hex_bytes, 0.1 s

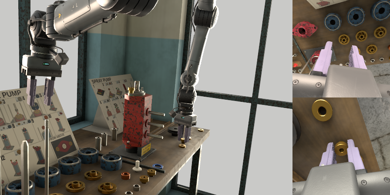R 207 430 1289, 0 100 0, 76 0 -65, 26. L -291 176 783, -9 100 -1, 76 7 64, 36. Base. Camera 452, 1 18 98, 100 -7 0

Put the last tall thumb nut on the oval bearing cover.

7E77F6701800800800CA38008008008008008009DA800800800
